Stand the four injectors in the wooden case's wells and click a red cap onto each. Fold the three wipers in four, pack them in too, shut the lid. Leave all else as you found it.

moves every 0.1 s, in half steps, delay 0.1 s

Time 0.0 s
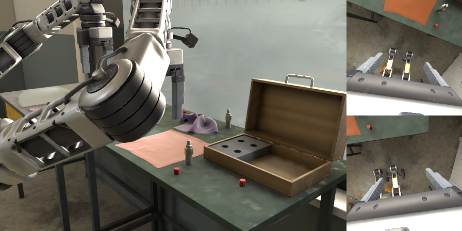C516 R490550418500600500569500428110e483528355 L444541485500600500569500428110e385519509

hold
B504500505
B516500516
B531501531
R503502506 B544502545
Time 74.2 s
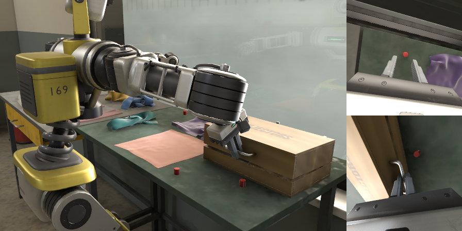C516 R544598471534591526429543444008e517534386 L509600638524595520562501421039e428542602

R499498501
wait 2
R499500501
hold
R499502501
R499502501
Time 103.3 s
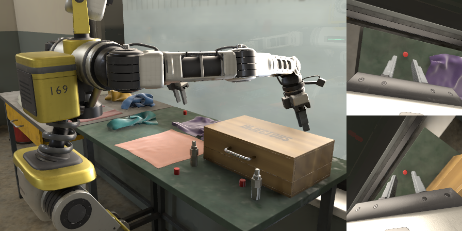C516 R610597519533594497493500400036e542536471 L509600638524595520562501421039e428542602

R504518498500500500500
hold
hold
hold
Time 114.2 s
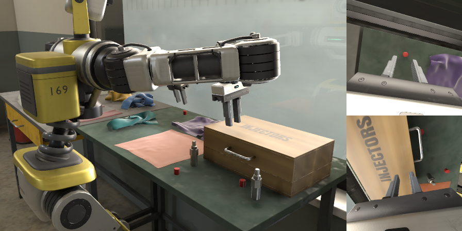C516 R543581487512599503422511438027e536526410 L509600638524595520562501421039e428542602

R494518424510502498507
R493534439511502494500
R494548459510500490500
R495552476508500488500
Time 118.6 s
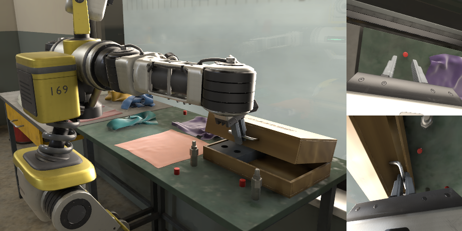C516 R547585473525595519425532442008e523532391 L509600638524595520562501421039e428542602

R517448513
R519450515
R522452518500500497500
R525452520e516482521
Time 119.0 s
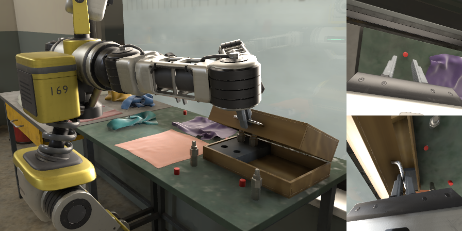C516 R552575477526595520425532442008e526530395 L509600638524595520562501421039e428542602

R525454520503500497500e515476522
R528456523e516480521
R528458523
R529460524
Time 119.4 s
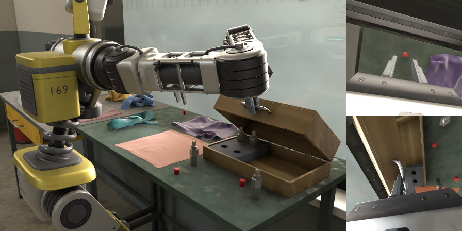C516 R558566482526594521425533442008e530526400 L509600638524595520562501421039e428542602

R532462527
R534464528
R534466528501500496500
R535468530
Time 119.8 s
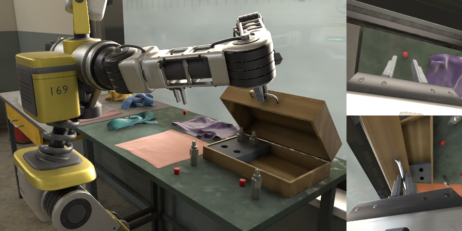C516 R565559487527594521425534443008e535522407 L509600638524595520562501421039e428542602

R537470531
R537472531
R538476533
R539478534503498497500
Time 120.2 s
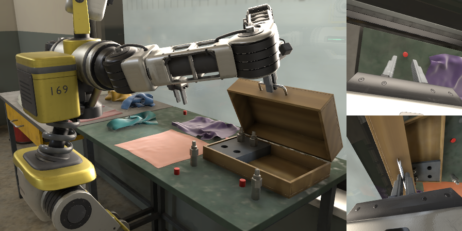C516 R574554494528594520425534443008e538519415 L509600638524595520562501421039e428542602

R539480534
R541482535e511484541
R541484535503498497500e510484539
R541488535e510488542
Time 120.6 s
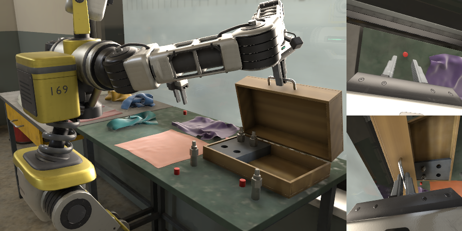C516 R583551501528594521426535443008e541516424 L509600638524595520562501421039e428542602

R541490535
R541492535503498497500
R540494537
R535496533
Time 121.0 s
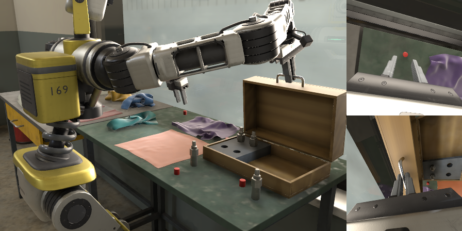C516 R592551507529593522426536444008e543515433 L509600638524595520562501421039e428542602

R529498527501498496500
R522496520
R513496515
R507494510
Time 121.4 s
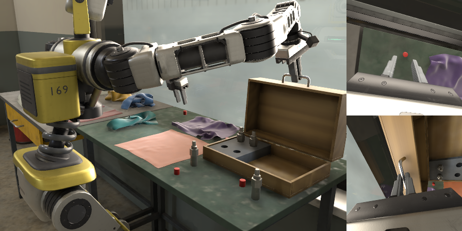C516 R597552512530593522426537444008e544515439 L509600638524595520562501421039e428542602

R502494504
hold
hold
R500494503
R503496503
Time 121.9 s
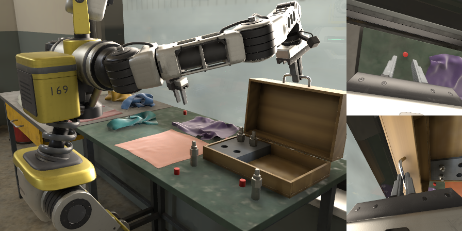C516 R598552512530593522426537444008e544515440 L509600638524595520562501421039e428542602

R504496504
R504496504
R504498504
R504498504
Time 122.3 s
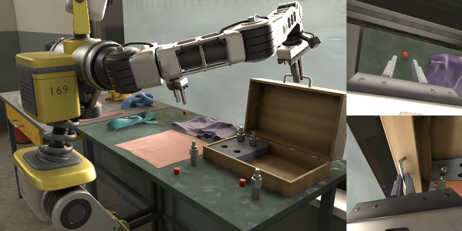C516 R599552513530593522426537444008e544516441 L509600638524595520562501421039e428542602

R504498504
R504498504
hold
R499498501
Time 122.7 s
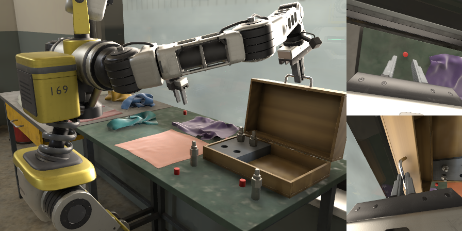C516 R600552514530593523426538444008e544516443 L509600638524595520562501421039e428542602

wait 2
R499500501500498500503
hold
R499502499500500500511
hold
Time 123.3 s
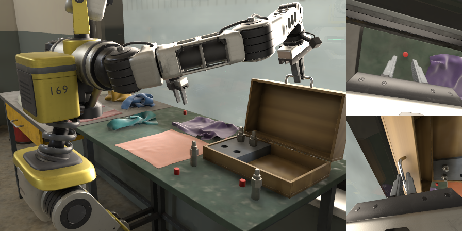C516 R600552514530593523427538443022e544516443 L509600638524595520562501421039e428542602

hold
hold
hold
hold
R496486496
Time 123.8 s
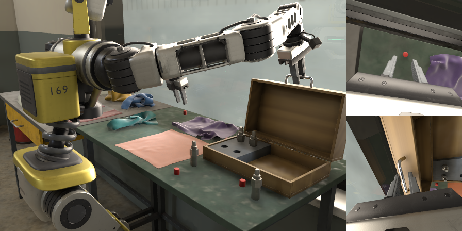C516 R600552514530593523427538444022e544516443 L509600638524595520562501421039e428542602

R490470493
R481454488
R472450483499498501505
R455468478492490503500
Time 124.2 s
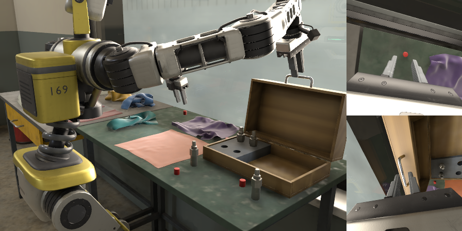C516 R596544512530593523427537443022e543513440 L509600638524595520562501421039e428542602

R440490477483482506510
R433504476479478508500
R427510476478476507504e493490478
R424514473478476507500
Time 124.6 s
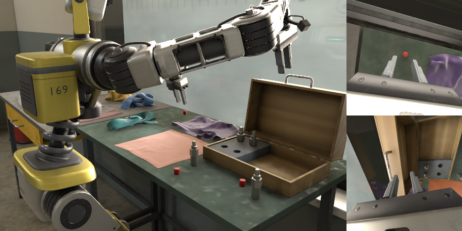C516 R579544506522597512437524426036e542511435 L509600638524595520562501421039e428542602

R425514472478478509505
R427514473478478509500
R425516475479476508504
R425520475479476508500
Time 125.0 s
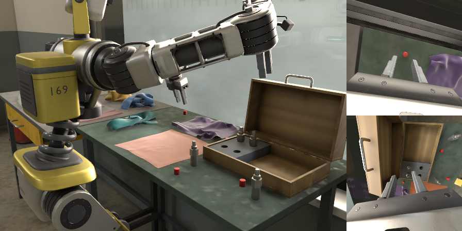C516 R565547501516599501448510415045e541510432 L509600638524595520562501421039e428542602

R426524477482478508500
R426534483489478509500
R425544487497478509500
R425552490500478508500e499514477
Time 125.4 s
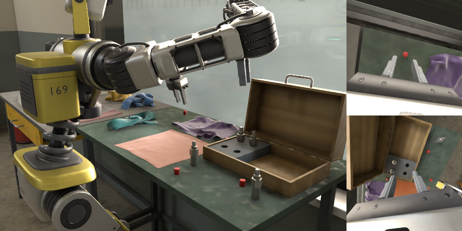C516 R548554497511599495464500407045e541513429 L509600638524595520562501421039e428542602

R425554490500478508503
R425554490502478510500
R425554490503480508504
R426554491503480508500
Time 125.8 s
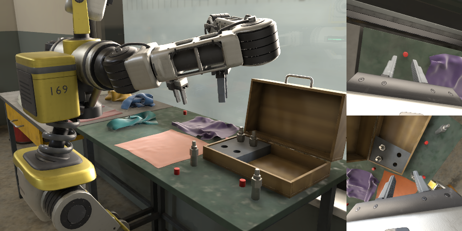C516 R532566495506600498479500402049e542517425 L509600638524595520562501421039e428542602

R426556491500478508500
R432558491500478508500
R439560492502482507500
R459560494502490504504e506520505
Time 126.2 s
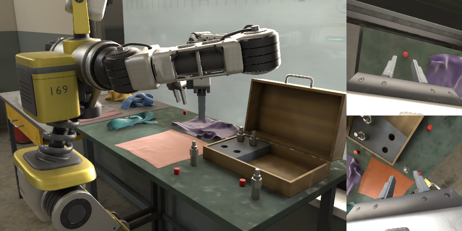C516 R517579493501600500495500400049e543522426 L509600638524595520562501421039e428542602

R480556498e505516507
R493546499500498500497
R497534500
R499516499
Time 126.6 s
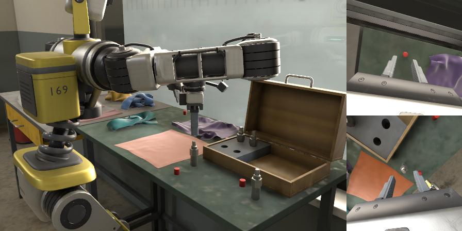C516 R514589493501600500497500400050e544525428 L509600638524595520562501421039e428542602

R500504500
hold
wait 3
R500512500
R500524500500500500503
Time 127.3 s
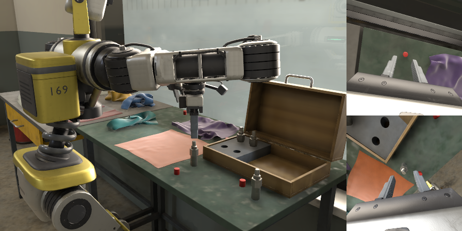C516 R514590493501600500497500400050e544526428 L509600638524595520562501421039e428542602

R500538500
R500546500500500500495
R500548500
R500544500
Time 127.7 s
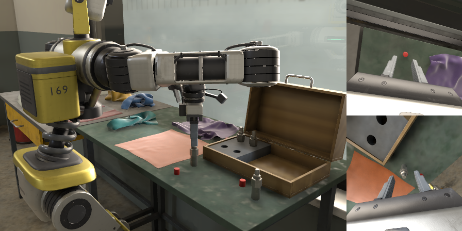C516 R514598493501600499497499400046e544530429 L509600638524595520562501421039e428542602

R500536500
R500524500
R500512500
hold
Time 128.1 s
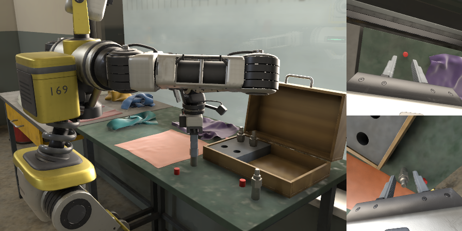C516 R514605493501600500497500400046e544533430 L509600638524595520562501421039e428542602

hold
hold
R500500500500500500460
R500500500500500500460
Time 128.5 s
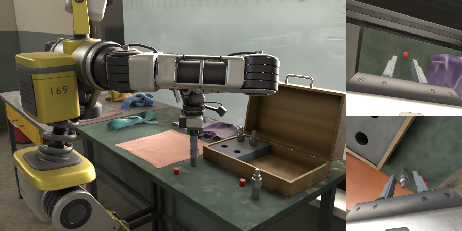C516 R514605493501600500497500400028e544533430 L509600638524595520562501421039e428542602

R500500500500500500472
hold
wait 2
R500486500
R500472500
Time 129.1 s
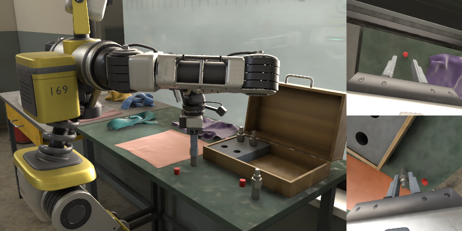C516 R514604493501600500497500400023e544533430 L509600638524595520562501421039e428542602

R501456501e498474493 Le500498500
R501444501e498466493
R504444504500496500500
R512454508500492500500
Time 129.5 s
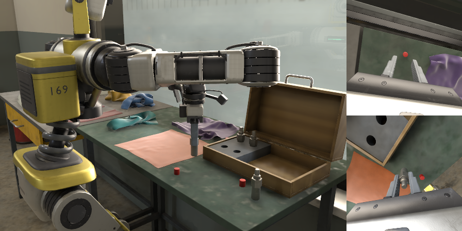C516 R514594493501600500498500400023e544527429 L509600638524595520562501421039e428541602

R522472512500484500500
R526486516500476500500
R530496517500474500500
R530498517500474500500
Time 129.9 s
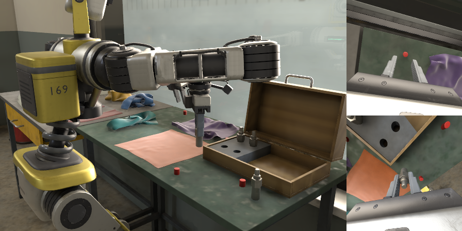C516 R520590496501600500514500401023e544526429 L509600638524595520562501421039e428541602

R530500517500474500500
R532498519500474500500
R530498520500474500500
R530498520500472500500
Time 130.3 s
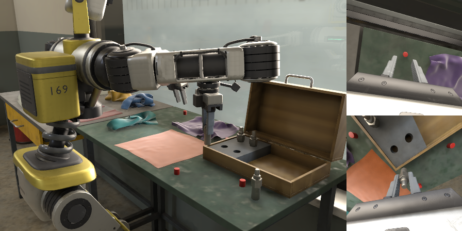C516 R527590500500600500533500406023e544526431 L509600638524595520562501421039e428541602

R532500519501472499500
R532498519501474499500
R530498517500474500500
R530500517500474500500
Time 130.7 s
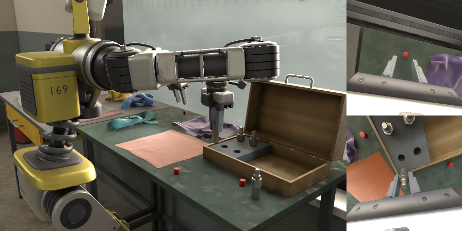C516 R534590504500600500552500415023e545526433 L509600638524595520562501421039e428541602

R528506517500480500500
R525510515500488500500
R519516512499494499500
R514516508e502500507
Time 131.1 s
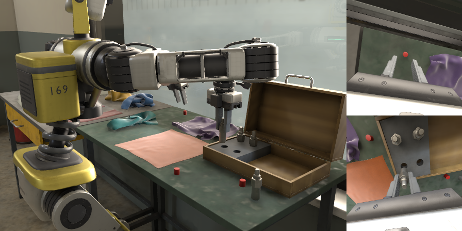C516 R539593508500600499561499421023e545527436 L509600638524595520562501421039e428541602

R507510504e500494506
Re500498500
hold
hold
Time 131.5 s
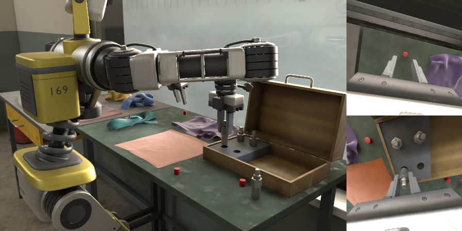C516 R540594508501600500561499421023e545527437 L509600638524595520562501421039e428542602

R500500500
R500504500
R500508500
R500510500
R500510500
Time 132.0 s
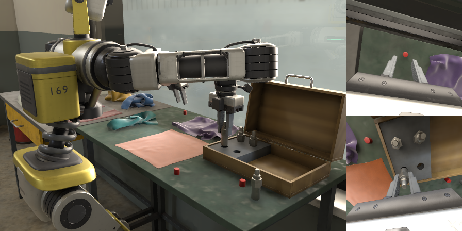C516 R540595508501600500561499421023e545528437 L509600638524595520562501421039e428541602

R500510500
R500510500
R500510500
R500510500
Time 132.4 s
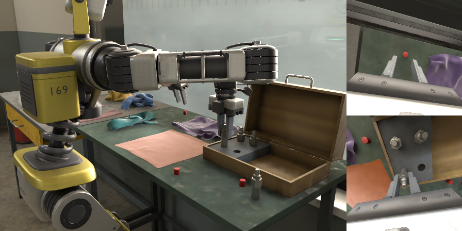C516 R540597508501600499561499421023e546529437 L509600638524595520562501421039e428542602

R500510500
R500510500
R500510500
R500510500
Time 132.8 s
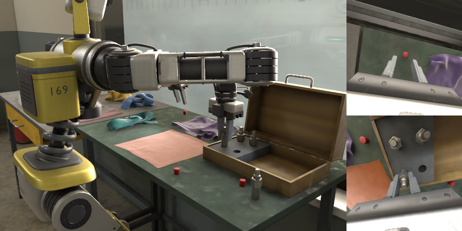C516 R540600508501600500561499421023e546530438 L509600638524595520562501421039e428542602

R500508500
R500508500
R500510500
R500510500
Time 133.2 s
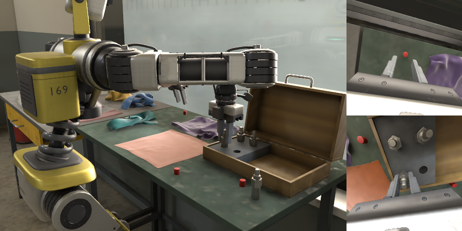C516 R540603508501600500561499421023e546531438 L509600638524595520562501421039e428542602

R500510500
R500508500
hold
R500500500
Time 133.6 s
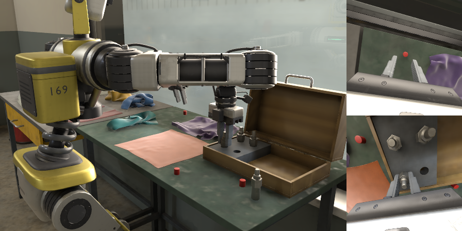C516 R540603508501600500561499421023e546532438 L509600638524595520562501421039e428541602

hold
hold
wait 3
R500500500500500500517
hold
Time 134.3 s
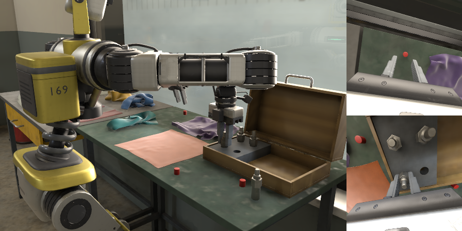C516 R540603508501600500561499421039e546532438 L509600638524595520562501421039e428542602

hold
hold
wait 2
R500486500
R500468500
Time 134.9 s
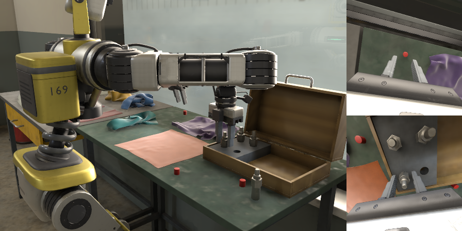C516 R540602508501600499561499421040e546531438 L509600638524595520562501421039e428542602

R501448499
R501436496
R502438486501502501500
R506446470501508501505
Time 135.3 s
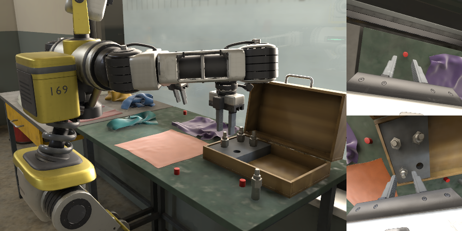C516 R541588505500600500560500420040e545527435 L509600638524595520562501421039e428542602

R509462449500516500500
R513478430500524500500
R515490419499528501500
R515496413499528501500
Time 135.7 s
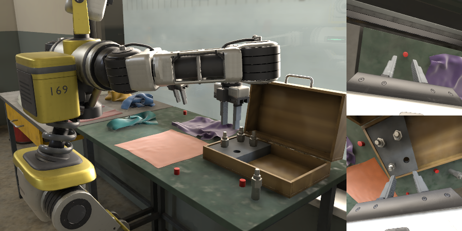C516 R543584492500600500547500412045e541526420 L509600638524595520562501421039e428542602

R515496413500528500500
R515496413500528500504
R515496413499528501500
R515496413499528501503
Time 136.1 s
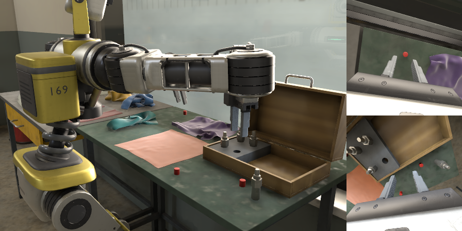C516 R546583473500600501527501404045e532529402 L509600638524595520562501421039e428542602

R518496413500528500500
R518498413500528500505
R515500413499528501500
R514502417499526501500
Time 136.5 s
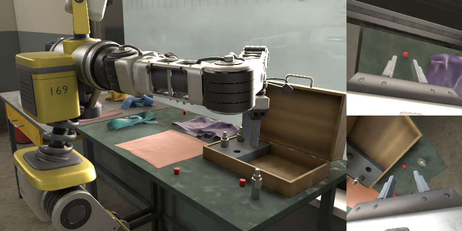C516 R549583454499600501505501400050e519532388 L509600638524595520562501421039e428542602

R510516436499518499500
R507530457499508499500e468512481
R503532473e481510488
R504526484e488504492
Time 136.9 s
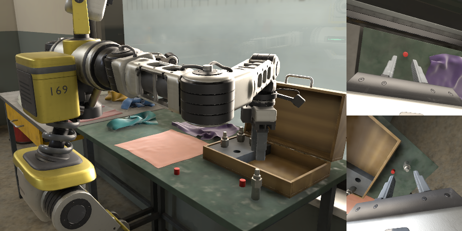C516 R551588443500600501497501400050e511535383 L509600638524595520562501421039e428542602

R501516490e494502497
hold
hold
hold
R499510501500500500503
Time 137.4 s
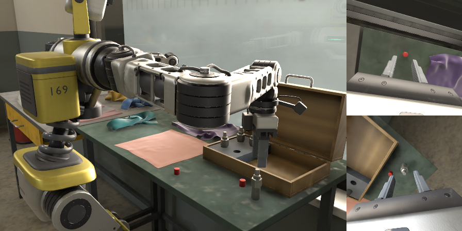C516 R551590442500600500497500400050e511535382 L509600638524595520562501421039e428542602

R499524501
R500538500500500500496
R500546500500502500493
R499546499
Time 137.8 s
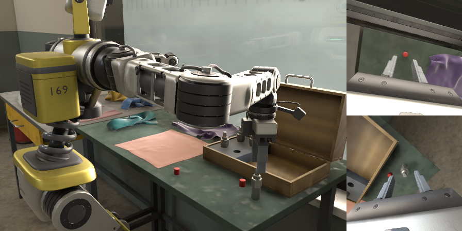C516 R551596442500600500497500400046e511535382 L509600638524595520562501421039e428542602

R499542499
R497534500
R499522501
R500512500
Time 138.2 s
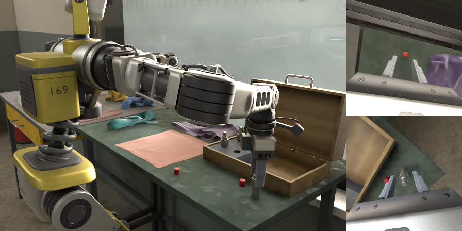C516 R551604442500600500496500400046e512534383 L509600638524595520562501421039e428542602

hold
R500500500
hold
R500500500500500500460
R500500500500500500460
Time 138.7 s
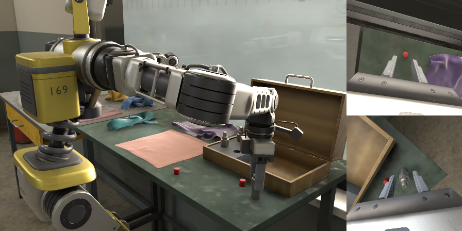C516 R551605442500600500496500400046e512534383 L509600638524595520562501421039e428542602

R500500500500500500460
R500500500500500500477
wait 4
R500486500
R500470500
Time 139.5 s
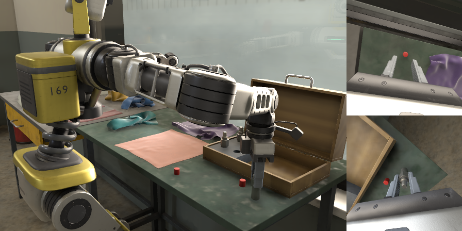C516 R551605442500600500496500400023e512534383 L509600638524595520562501421039e428542602

R500454503
R499444504
R499446513500496500500
R500454527500490500500
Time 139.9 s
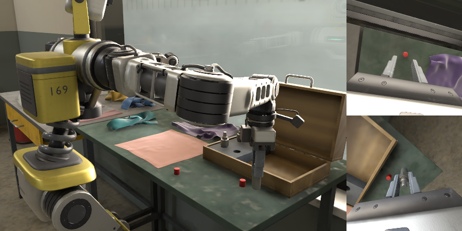C516 R550595443500600500497500400023e511534383 L509600638524595520562501421039e428542602

R497472544500482500500
R498486558500476500500
R497494565500474500500
R496498570500474500500
